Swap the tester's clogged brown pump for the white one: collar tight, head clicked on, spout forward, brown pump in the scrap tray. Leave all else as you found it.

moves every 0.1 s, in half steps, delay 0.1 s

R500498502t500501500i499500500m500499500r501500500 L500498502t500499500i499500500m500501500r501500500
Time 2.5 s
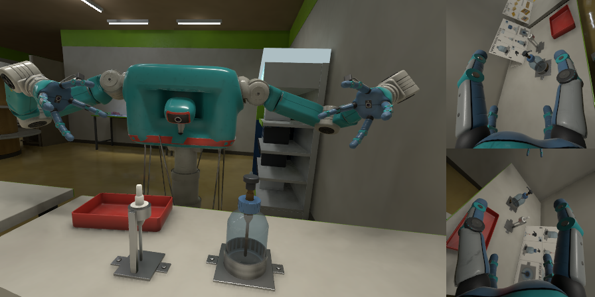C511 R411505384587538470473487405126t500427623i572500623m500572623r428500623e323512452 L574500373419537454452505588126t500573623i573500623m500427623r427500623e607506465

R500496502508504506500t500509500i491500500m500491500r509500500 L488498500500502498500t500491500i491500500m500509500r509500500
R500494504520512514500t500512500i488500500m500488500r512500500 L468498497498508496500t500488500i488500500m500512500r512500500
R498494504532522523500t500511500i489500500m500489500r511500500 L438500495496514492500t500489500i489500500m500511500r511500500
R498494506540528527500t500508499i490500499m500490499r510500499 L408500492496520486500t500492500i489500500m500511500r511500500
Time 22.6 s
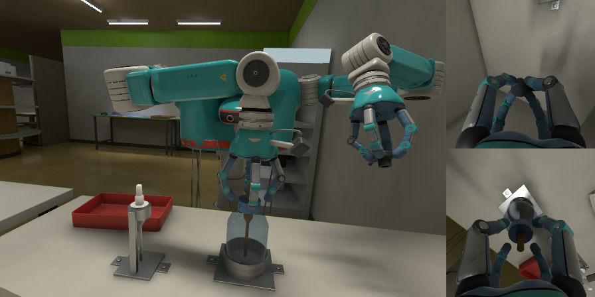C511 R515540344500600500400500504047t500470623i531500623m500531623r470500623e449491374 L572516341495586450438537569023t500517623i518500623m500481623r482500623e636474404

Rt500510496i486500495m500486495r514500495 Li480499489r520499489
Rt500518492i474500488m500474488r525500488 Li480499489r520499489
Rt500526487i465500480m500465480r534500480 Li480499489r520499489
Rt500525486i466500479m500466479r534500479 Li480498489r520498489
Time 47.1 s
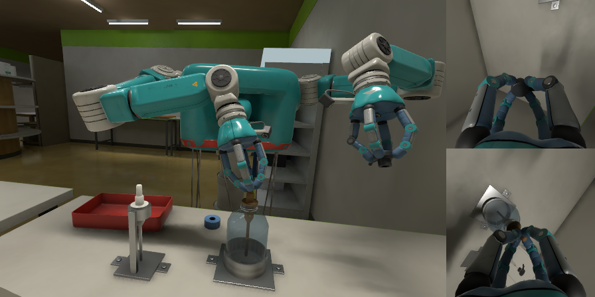C511 R515534345528586457474464411005t500494623i510500623m500512624r491500623e430502378 L572516341495586450438537569023t500517623i518500622m500481622r482500622e636474404

Li478496488m503523487r521496488
Li478496488m503523487r521496488
Li478496488m503523487r521496488
Li478496488m503523487r521496488
R500494500 Li478496488m503523487r521496488
R500478500 Li478496488m503523487r521496488
R501458502 Li478496488m503523487r521496488
R501440502 Li478496488m503523487r521496488
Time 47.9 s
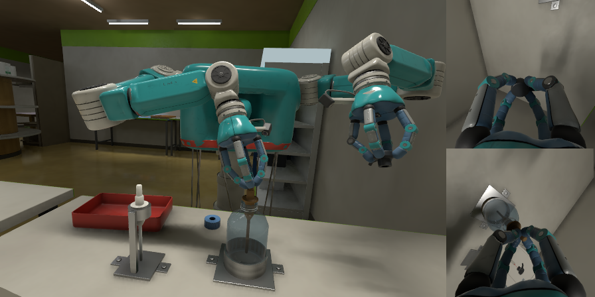C511 R515531345528586457474464411005t500494623i510500623m500512624r491500623e430501377 L572516341495586450438537569023t500517623i518500622m500481622r482500622e636474404

R500426500 Li478496488m503523487r521496488
R500406500 Li478496488m503523487r521496488
R497392503 Li478496488m503524487r521496488
R480404514500492500500t500513493i480501487r519501488 Li478496488m503524487r521496488
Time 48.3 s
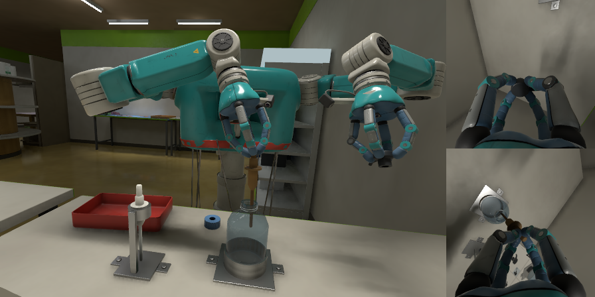C511 R515514345528586457474464411005t500494623i510500623m500512624r492500623e431493375 L572516341495586450438537569023t500517623i518500622m500481622r482500622e636474404

R459428527503482501500 Li478496488m503524487r521496488
R429466543503472501500 Li478496488m503523487r521496488
R407496558504462500500 Li478496488m503523487r521496488
R396514564504456500500t500512493i483501489m500479487r517501490 Li478496488m503524487r521496488
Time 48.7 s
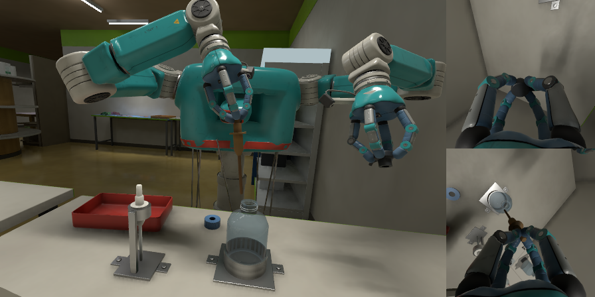C511 R504502352534586463488465407005t500494623i509500623m500512624r492500623e424486376 L572516341495586450438537569023t500517623i518500622m500481622r482500622e636474404

R394516565502456499500t500513492i481501487m500477485r519501488 Li478496488m503524487r521496488
R398518563501456497500i481501487r519501488 Li478496488m503524487r521496488
R399520565500456496500i481501488r519501488 Li478496488m503524487r521496488
R398526563500456494500i481501488r519501488 Li478496488m503524487r521496488
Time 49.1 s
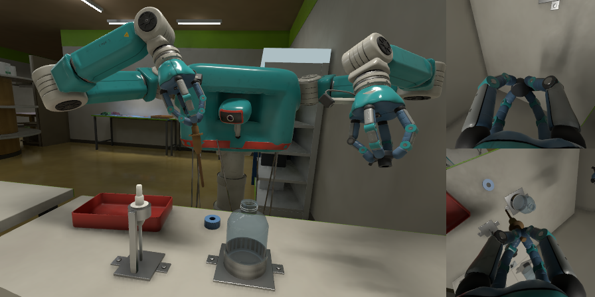C511 R482506365545586477518466408005t500494623i509500623m500512624r492500623e398492390 L572516341495586450438536569023t500517623i518500622m500481622r482500622e636474404

R400532562499458492500i481501488r519502488 Lt501487494i478496488m503524487r521496488
R407536558498460490500i481502488r519502488e412504633 Li478496488m503524487r521496488
R414538555496464491500i481502488r519502488e427492633 Li478496488m503523487r521496488
R419540551495466491500i481502488r519502488e446498626 Li479496488m503523487r521496488
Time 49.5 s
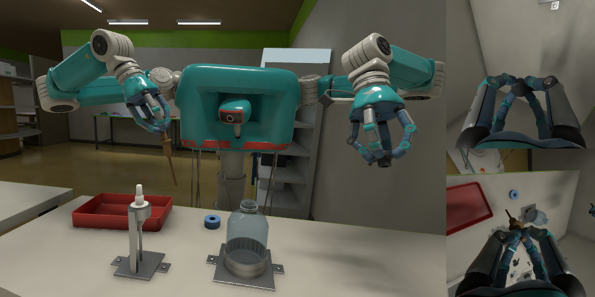C511 R461513378556583491542462418005t500494623i509500623m500512624r492500623e376495416 L572516341495586450438536569023t500518623i518500622m500481622r482500622e636474404

R422546547495468491500i481502488r519502488e467522614 L501496502497500499500i479496488m503523487r520496488
R443550535497476493500i481502488r519502488e486534580 Li479496488m503523487r520496488
R471548520499488496500i481502488r519502488 L500498500500500500500i479496488m503523487r520496488
R493532505i482502488m500478486r518502489 Li479496488m503523487r520496488
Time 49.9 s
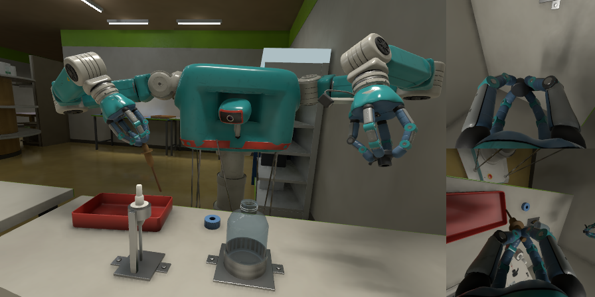C511 R448523387562579499555456428005t500494623i509500623m500512624r492500623e369498439 L572516341496586449438538569023t500518623i518500622m500481622r482500622e636474404

Rt500509495i487502492m500482490r513502493 Li479496488m503523487r520496489
Ri487502492r513502493 Li478496488m503523487r520496489
R499498503i486502492r514502493 Lt501486493i478496488m503523487r520496489
Ri486502492r514502493 Li478496488m503523487r520496489
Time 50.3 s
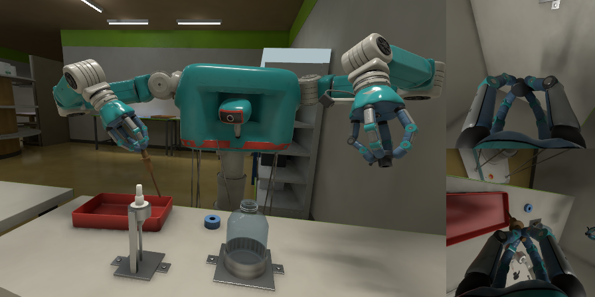C511 R447526387562579499555456429005t500493624i509500623m500512624r491500624e369500441 L572516341495586449438537569023t500518623i518500622m500481622r482500622e636474404

Ri486502492r514502492 Li478496488m503523487r520496489
R499514498i486502492r514502492 Li478496488m503523487r520496489
R496538495i486502492r514502492 Li478496488m503523487r520496489
R489556494500502500500i486502492r514502492 Li478496488m503523487r520496489
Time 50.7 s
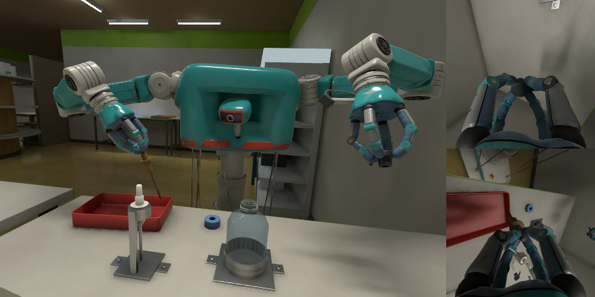C511 R447529387561579499555457429005t500493624i509500623m500512624r491500624e369501441 L572516341495586449438537569023t500518623i518500622m500481622r482500622e636474404

R478568493i486502492r514502492 Li478496488m503523487r520496489
R462564496i486502492r514502492 Li478496488m503523487r520496489
R444552500i486502492r514502492 Li478496488m503523487r520496489
R439548502i487502492r514502492 Li478496488m503523487r520496489
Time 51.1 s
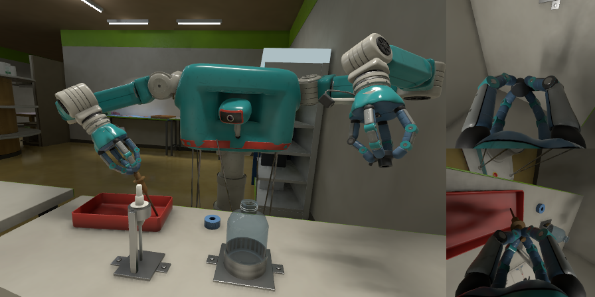C511 R441542385561579499555457428005t500494624i509500623m500512624r491500624e370506446 L572516340495586450438537569023t500518623i518500622m500481622r482500622e636474404

R443552503500500500500i487502493r514502492 Li478496488m503523487r520496489
R449558502i488502493r514502491 Li478496488m503523487r520496489
R456562502i488502494r515502491 Li478496488m503523487r520496489
R464560501i489502494r515502491 Li478496488m503523487r520496489
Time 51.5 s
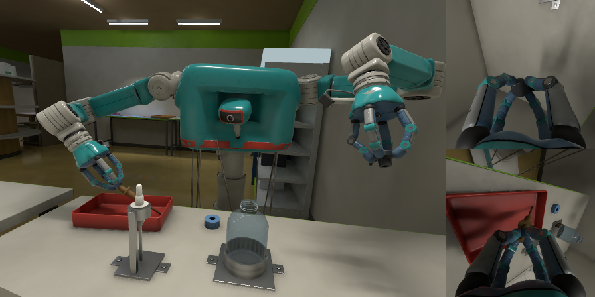C511 R429554386562578499554456428005t500493624i508500622m500511623r491500624e370509453 L572516340495586449438537569023t500518623i518500622m500481622r482500622e636474404

R474554499t500509495i490502495m500484492r515502492 Li478496488m503523487r520496489
R486536501t500504498i495501498m500493497r507501497 Li478496488m503523487r520496489
R494512500t500500499i500500499m500501500r501500499 Li478496488m503523487r520496489
Rt500499500i501500500m500502500r500500499 Li478496488m503523487r520496489
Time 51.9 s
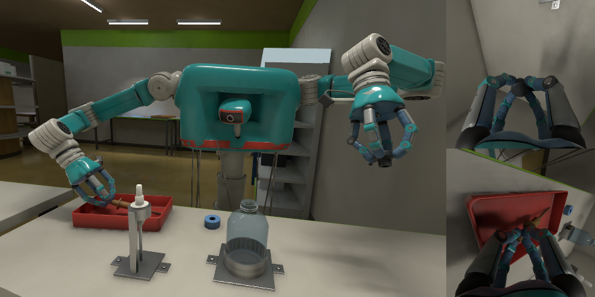C511 R424564386562578499554456428006t500492624i509500622m500512623r488500626e372513456 L572516340495586449438537569023t500518623i518500622m500481622r482500622e636474404

Rt500498500i503500500m500503500r499500499 Li478496488m503523487r520496489
Rt500497500i504500500m500504500r498500499 Li478496488m503523487r520496489
Rt500489499i511500500m500509500r492500498 Li478496488m503523487r520496489
Rt500489499i512500501m500510500r491500498 Li478496488m503523487r520496489
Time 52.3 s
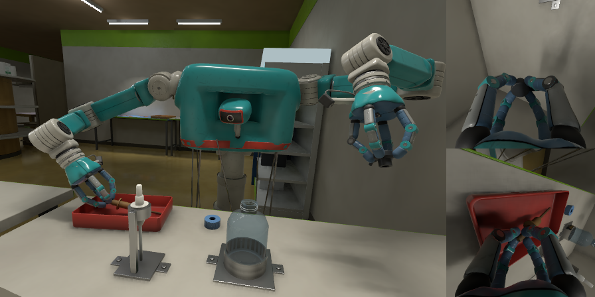C511 R424564386562579499555457428013t500489624i512500622m500515623r486500625e372513455 L572516340495586449438537569023t500518623i518500622m500481622r482500622e636474404

Ri508500501m500505500r493500499 Li478496488m503523487r520496489
Ri503500501m500501500r497500500 Li478496488m503523487r520496489
Li478496488m503523487r520496489
Li478496488m503523487r520496489
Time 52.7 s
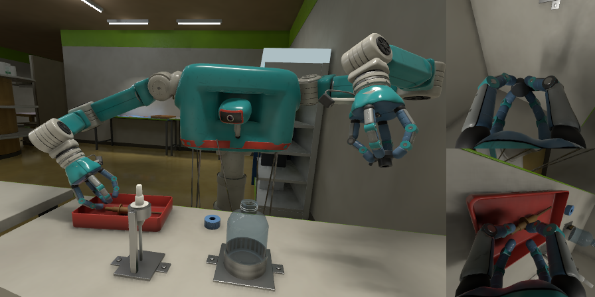C511 R424564386561579499555457428029t500479623i521500623m500522623r479500623e372513455 L572516341495586449438537569023t500518623i518500622m500481622r482500622e636474404

R501496502 Li478496488m503523487r520496489
Li478496488m503523487r520496489
Li478496488m503523487r520496489
Lt501486493i478496488m503523487r520496489
Lt501486493i478496488m503523487r520496489
Lt501486493i478496488m503523487r520496489
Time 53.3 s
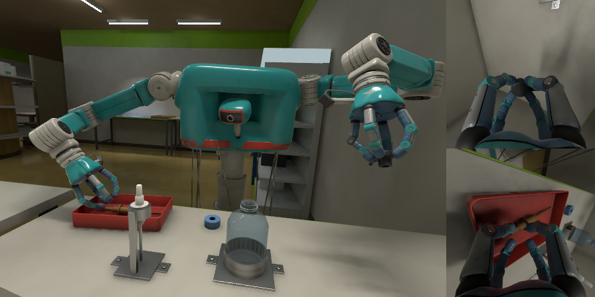C511 R424564386561579499555457428029t500479623i521500623m500521623r479500623e372513456 L572516341495586449438537569023t500518623i518500622m500481622r482500622e636474404

Lt501486493i478496488m503523487r520496489
Lt501486493i478496488m503523487r520496489
R498498501 Lt501486493i478496488m503523487r520496489
Lt501486493i478496488m503523487r520496490
Lt501486493i478496488m503523487r520496490
Lt501486493i478496488m503523487r520496489
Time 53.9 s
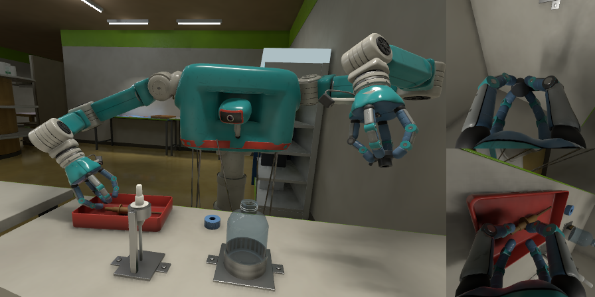C511 R424564386561579499555457428029t500479623i521500623m500521623r479500623e372513456 L572516341495586449438537569023t500518623i518500622m500481622r481500622e636474404

Lt501486493i479496488m503523487r520496489
R500492500 Lt501486493i479496488m503523487r520496489
R498474501 Lt501486493i479496488m503523487r520496489
R498452501t500496500i504500500m500504500r496500500 Li479496488m503523487r520496489
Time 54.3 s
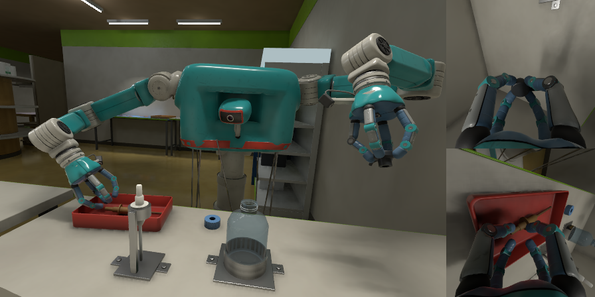C511 R424564386561579499555457428029t500479623i521500623m500521623r479500623e372513455 L572516341495586449438537569023t500518623i518500622m500481622r481500622e636474404

R499436498497498503500 Li479496488m503523487r520496489
R506424489495492508500 Li479496488m503523487r520496489
R522414474489484517500 Li479496488m503523487r520496489
R538408460485476523500 Li479496488m503523487r520496489
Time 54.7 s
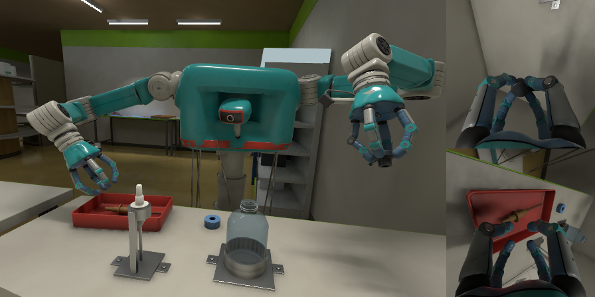C511 R424551385559581499558457431036t500475623i524500623m500524623r476500623e369506454 L572516341495586449438537569023t500518623i518500622m500481622r481500622e636474404

R546412452483470528500 Li479496488m503523487r520496489
R549418449484470530500e517474388 Li479496488m503523487r520496489
R552434446487470528500e533492380 Li479496488m503523487r520496489
R556448440489470526500 Li479496488m503523487r520496489
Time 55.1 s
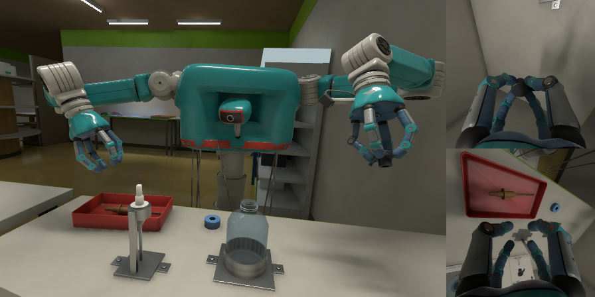C511 R433533375542591499578464449037t500475623i525500623m500525623r475500624e370498434 L572516341495586449438537569023t500518623i518500622m500481622r481500622e636474404

R561462431489470526500 Li479496488m503523487r520496489
R570476421489468528500 Li479496488m503523487r520496489
R578484414492466529500e590474373 Li479496488m503523487r520496489
R580488413494466530500e594444384 Li479496488m503523487r520496489
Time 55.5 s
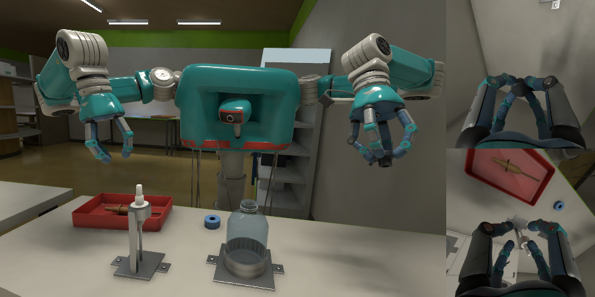C511 R446526360523597500593478471037t500475623i525500623m500525623r475500624e383497406 L572516341495586449438537569023t500518623i518500622m500481622r481500622e636474404

R570498421495470526500e589450410 Li479496488m503523487r520496489
R558510435495474521500e582474434 Li479496488m503523487r520496489
R539524457497482514500e559484458 Li479496488m503523487r520496489
R520534479498490507500e524494484 Li479496488m503523487r520496489
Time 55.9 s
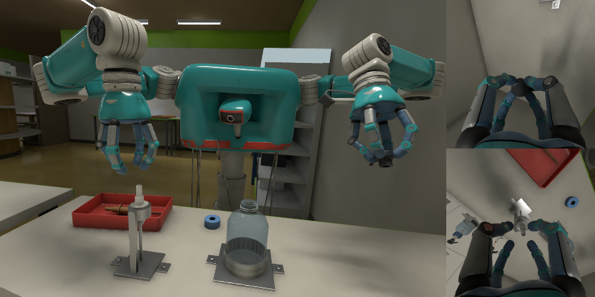C511 R460526343503600501600497493037t500475623i525500623m500525623r475500624e402489386 L572516340495586449438537569023t500518623i518500622m500481622r481500622e636474404

R505528496 Li479496488m503523487r520496489
Li479496488m503523487r520496489
R499500503 Li479496488m503523487r520496489
Li479496488m503523487r520496489
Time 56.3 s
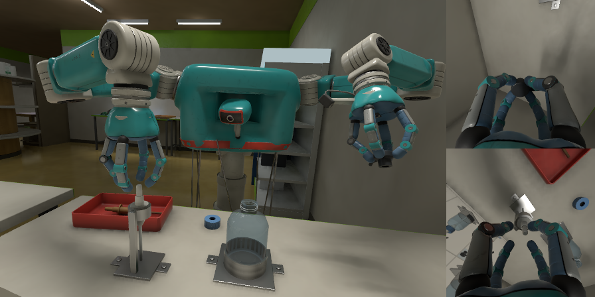C511 R463532340500600500600500498037t500475623i525500623m500525623r475500624e406488384 L572516340495586450438537569023t500518623i518500622m500481622r481500622e636474404

R501498502t500501500i499500500m500499500r502500500 Li479496488m503523487r520496489
R501508504t500503499i497500499m500496499r504500499 Li479496488m503523487r520496489
R507522506t500507497i490500496m500490496r511500496 Li479496488m503523487r520496489
R507534508t500503499i496500499m500496499r504500499 Li479496488m503523487r520496489
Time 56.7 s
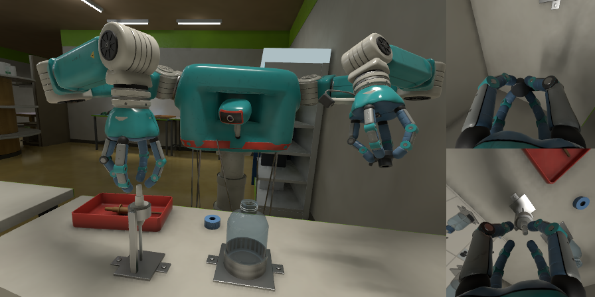C511 R463533340500600500600500498035t500476623i524500623m500524623r477500623e406489384 L572516340495586449438537569023t500518623i518500622m500481622r481500622e636474404

R509536507t500506498i491500497m500491497r509500497 Li479496488m503523487r520496489
R507526508t500499501i500500501m500500501r500500501 Li479496488m503523487r520496489
R502510506t500504499i494500498m500493498r507500498 Li479496488m503523487r520496489
Rt500497502i506500502m500506502r494500502 Li479496488m503523487r520496489
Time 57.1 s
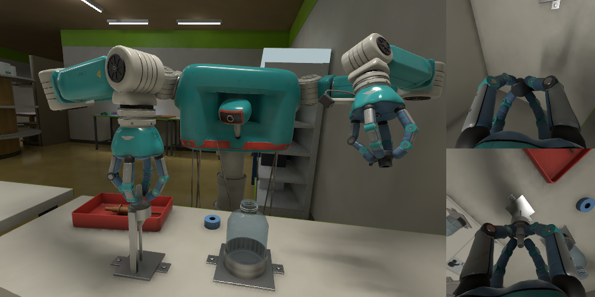C511 R465540341500600500600500498021t500482621i516500621m500516621r485500621e406493384 L572516340495586450438537569023t500518623i518500622m500481622r481500622e636474404

Li479496488m503523487r520496489
Rt500497501i504500502m500504502r495500502 Li479496488m503523487r520496489
Rt500508500i493500501m500492501r508500501 Li479496488m503523487r520496489
Rt500512500i490500501m500490501r511500501 Li479496488m503523487r520496489
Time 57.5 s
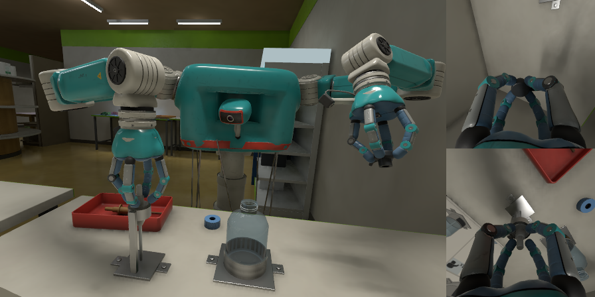C511 R464540341500600500600500498028t500479623i520500622m500520622r480500623e406493384 L572516340495586450438537569023t500518623i518500622m500481622r481500622e636474404

R501498502t500509500r508500500 Li479496488m503523487r520496489
Rt500508496i487500494m500486493r514500493 Li479496488m503523487r520496489
Rt500518487i473500480m500472479r528500479 Li479496488m503523487r520496489
Rt500524481i467500471m500466470r534500470 Li479496488m503523487r520496489
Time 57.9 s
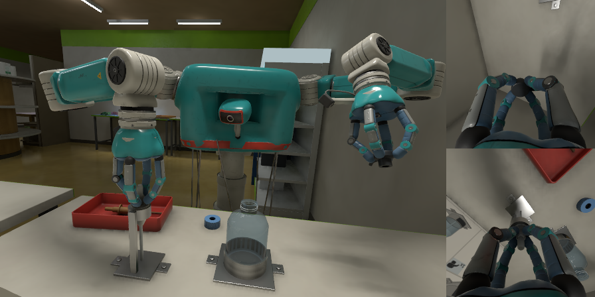C511 R464540341500600500600500498011t500488623i513500624m500512624r488500624e406493384 L572516340495586449438537569023t500518623i518500622m500481622r481500622e636474404

Rt500517489i475500482m500475482r526500481 Li479496488m503523487r520496489
Rt500516490i477500484m500476483r524500483 Li479496488m503523487r520496489
Rt500517489i476500483m500475482r526500481 Li479496488m503523487r520496489
Ri475500482m500474481 Li479496488m503523487r520496489
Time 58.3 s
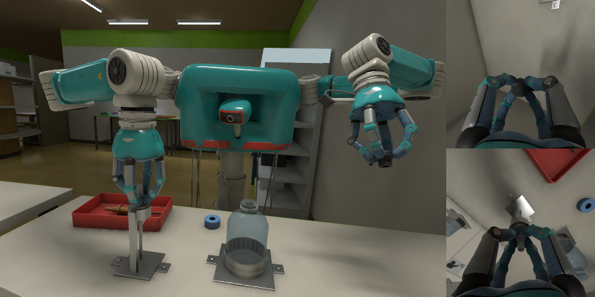C511 R465541341500600500600500498009t500489622i511500622m500511622r489500623e406493384 L572516340495586450438537569023t500518623i518500622m500481622r481500622e636474404

Li479496488m503523487r520496489
Li479496488m503523487r520496489
Li479496488m503523487r520496489
Li479496488m503523487r520496489
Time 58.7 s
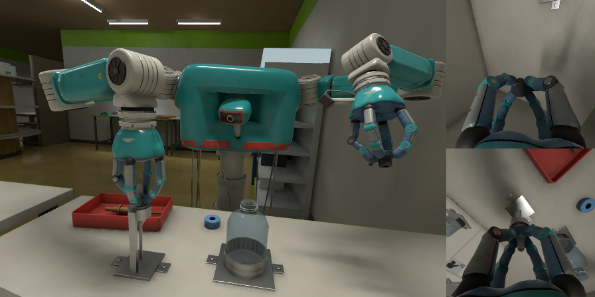C511 R465541341500600500600500498009t500489622i511500622m500511622r489500623e406493384 L572516340495586450438537569023t500518623i518500622m500481622r481500622e636474404

R501484502 Li479496488m503523487r520496489
R501464502 Li479496488m503523487r520496489
R499442503 Li479496488m503523487r520496489
R499428503 Li479496488m503523487r520496489
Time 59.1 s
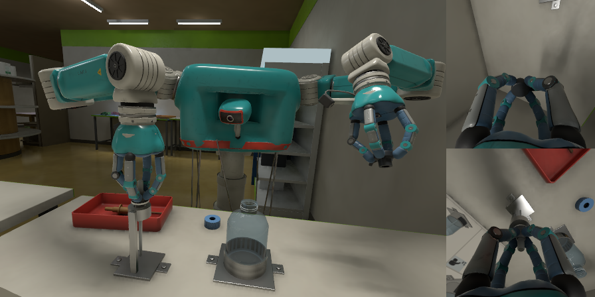C511 R465538341500600500600500498009t500489622i511500622m500511622r489500623e406491384 L572516340495586450438537569023t500518623i518500622m500481622r481500622e636474404

R500410500e502446493 Li479496488m503523487r520496489
R500390500e503416492 Li479496488m503523487r520496489
R514386503500494500500e512408491 Li479496488m503523487r520496489
R534404506500484500500e528424489 Li479496488m503523487r520496489
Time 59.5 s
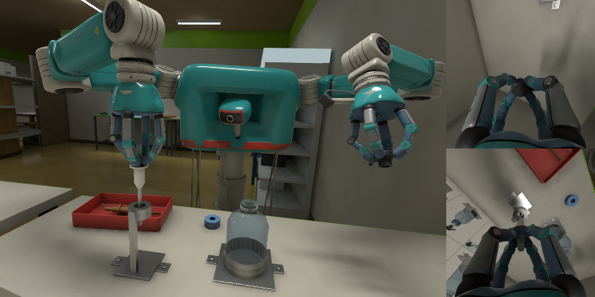C511 R464519341500600500600500498009t500489622i511500622m500511622r489500623e406479383 L572516340495586450438537569023t500518623i518500622m500481622r481500622e636474404

R567436506500466500500e550442480 Li479496488m503523487r520496489
R600472508500450500500e576468470 Li479496488m503523487r520496489
R623494508500440500500 Li479496488m503523487r520496489
R626502509500438500500 Lt501486492i479496488m503523487r520496489
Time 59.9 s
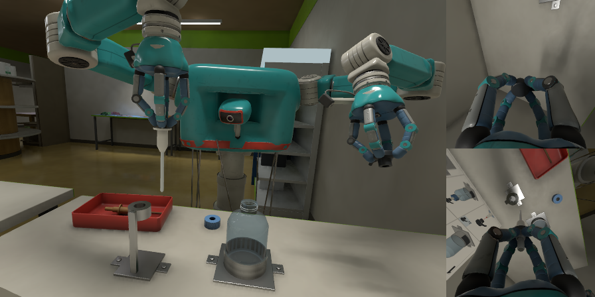C511 R478505342500600500598500521009t500489622i511500622m500511622r489500623e417466378 L572516340495586449438537569023t500518623i518500622m500481622r481500622e636474404

R624500510500438500500 Li479496488m503523487r520496489
R619498509498442501500 Li479496488m503523487r520496489
R600498508497452499500 Lt501485492i478496488m503524487r521496489
R574498508499464498500 Li477496487m503525486r522496488
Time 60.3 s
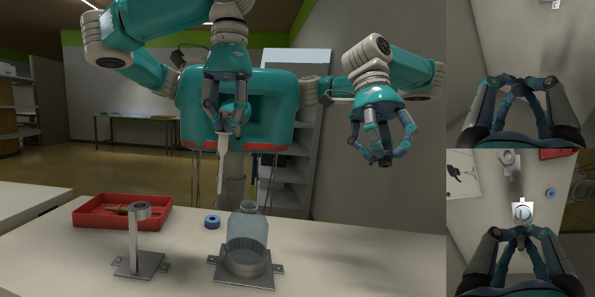C511 R505506344499600500579500562009t500489622i511500622m500511622r489500623e440467373 L572516340495586449438537569023t500517622i518500622m500481622r481500622e636475404

R541498506499478498500 Lt501484492i477496487m503525486r522496488
R516498502 Li477496487m503525486r522496488
Li477496487m503525486r522496488
Li477496487m503525486r522496488
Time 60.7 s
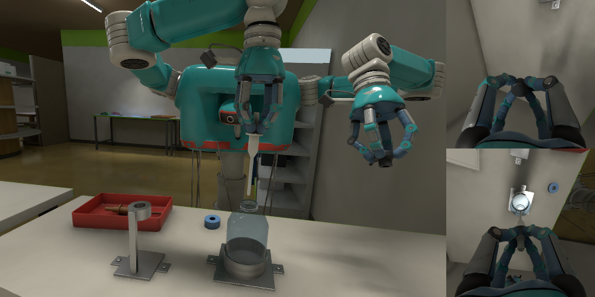C511 R515506345500600500566500575009t500489622i511500622m500511622r489500623e450467373 L572516340495586449438537569023t500517623i518500622m500481622r481500622e636475404

Li478496487m503525486r522496488
R499506503 Lt501485492i478496487m503524486r521496488
R499522503 Li478496487m503524486r521496488
R499534503e497512497 Li478496487m503524486r521496488
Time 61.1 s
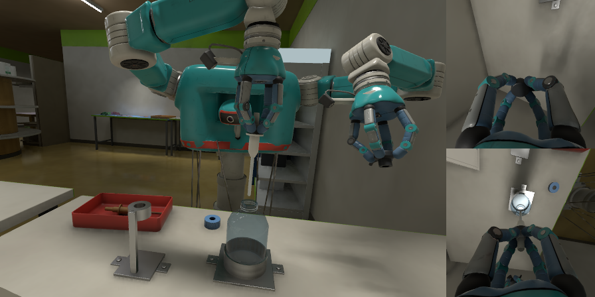C511 R515507345500600500566500575009t500489622i511500622m500511622r489500623e450467373 L572516340495586449438537569023t500517623i518500622m500481622r481500622e636475404

R499538503 Li478496487m503524486r521496488
R499546503 Li478496487m503524486r521496488
R499562503 Li478496487m503524486r521496488
R501566502 Li478496487m503524486r521496488
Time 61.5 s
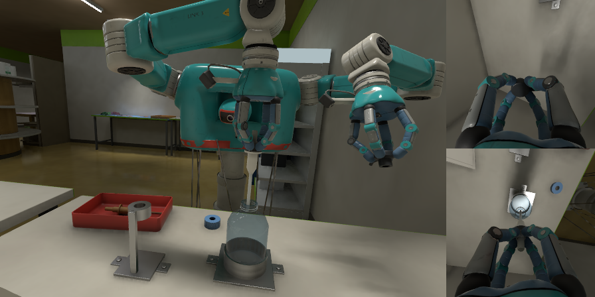C511 R515516345500600500566500575009t500489622i511500622m500511622r489500623e449471373 L572516340495586449438537569023t500517623i518500622m500481622r481500622e636474404

R500564500 Li478496487m503525486r521496488
R501556502 Li478496487m503525486r521496488
R501548502 Li478496487m503525486r521496488
R499542503i475499483m499474481r526499481 Li478496487m503524486r521496488
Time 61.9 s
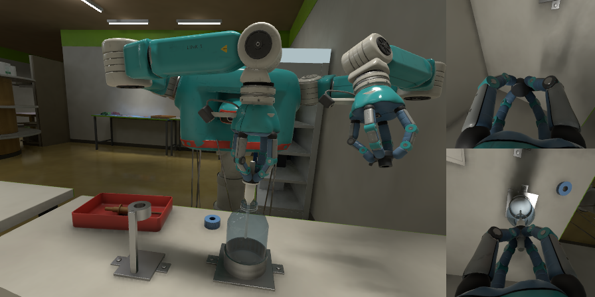C511 R515530344500600500566500575009t500489622i511500622m500511622r489500623e448479372 L572516340495586450438537569023t500517623i518500622m500481622r481500622e636474404

R499538503i475499483m499474481r526499481 Li478496487m503524486r521496488
R499526503i475499483m499474481r526499481 Li478496487m503525486r521496488
Ri475499483m499474481r526499481 Li478496487m503525486r521496488
R501500502i475499483m499474481r526499481 Li478496487m503525486r521496488
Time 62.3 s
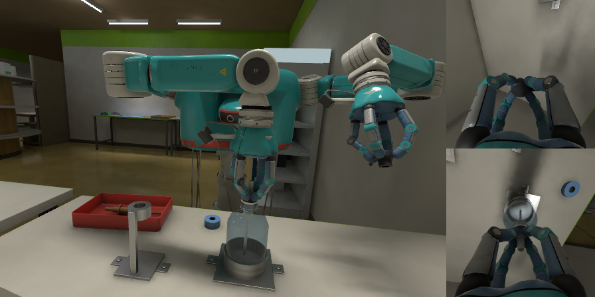C511 R515538345500600500566500575009t500489622i511500622m500511622r489500623e448484373 L572516340495586450438537569023t500517623i518500622m500481622r481500622e636474404

Ri475499483m499474481r526499481 Li478496487m503525486r521496488
Ri475499483m499474481r526499481 Li478496487m503525486r521496488
Ri475499483m499474481r526499481 Li478496487m503525486r521496488
R498500501t500516489i476499483m499475482r525499482 Li478496487m503525486r521496488
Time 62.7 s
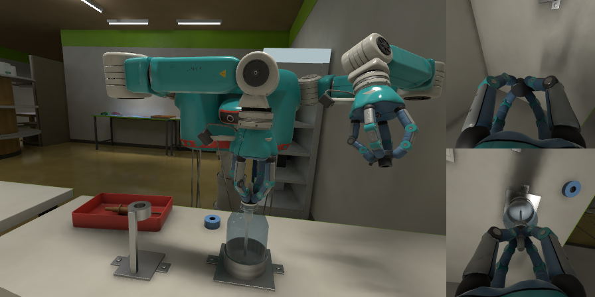C511 R515538344500600500566500575009t500489622i511500622m500511622r489500623e448484373 L572516340495586449438537569023t500517623i518500622m500481622r481500622e636474404

Rt500508496i488499494m499487493r513499493 Li478496487m503525486r521496488
Rt500499500i500500501m500500501r500500501 Li478496487m503525486r521496488
Rt500498500i501500500m500501500r499500500 Li478496487m503525486r521496488
Rt500497500i502500500m500502500r498500500 Li478496487m503525486r521496488
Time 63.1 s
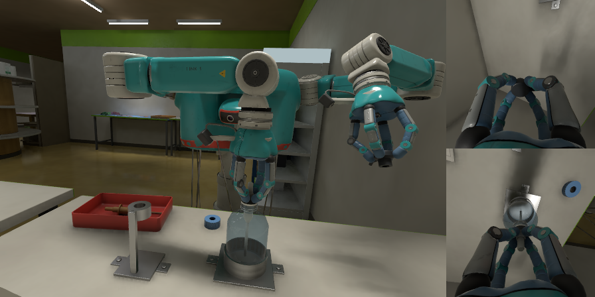C511 R515538344500600500566500575011t500488622i512500623m500512623r488500623e448484373 L572516341495586449438537569023t500517623i518500622m500481622r481500622e636474404

Rt500497500i503500499m500503499r497500499 Li478496487m503525486r521496488
Rt500491500i509500499m500510499r490500499 Li478496487m503525486r521496488
R501498502t500483501i518500500m500519500r478500499 Li478496487m503525486r521496488
Rt500477501i524500501m500524501r473500500 Li478496487m503525486r521496488
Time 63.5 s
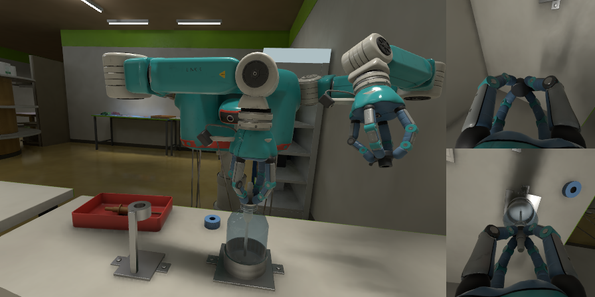C511 R515539344500600500566500575019t500483622i516500622m500516622r485500622e448484373 L572516340495586450438537569023t500517623i518500622m500481622r481500622e636474404

Rr481500501 Li478496487m503525486r521495488
Ri511500500 Li478496487m503525486r521495488
Rr497500500 Li478496487m503525486r521495488
Li478496487m503525486r521495488
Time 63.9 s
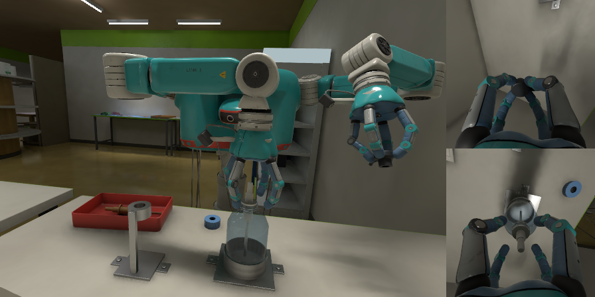C511 R515539344500600500566500575063t500461623i538500623m500538623r461500623e448485373 L572516340495586450438537569023t500517623i518500622m500481622r481500622e636474404

Li478496487m503525486r521495488
Li478496487m503525486r521495488
R499484503 Li478496487m503525486r521495488
R499464503 Li478495487m503525486r521495488
R497444508500496500500 Li478495487m503525486r521495488
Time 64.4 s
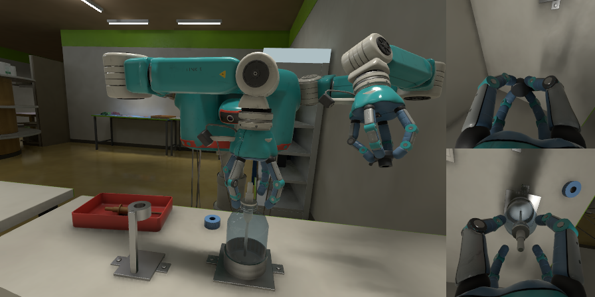C511 R515538344500600500566500575066t500460623i539500623m500539623r460500623e448484373 L572516340495586450438537569023t500517623i518500622m500481622r481500622e636474404

R493434516500490500500 Li478495487m503525486r521495488
R478450543500474500500e463470499 Li478495487m503525486r521495488
R461482577500454500500 Li478495487m503525486r521495488
R448506599500442500500 Li478495487m503525486r521495488
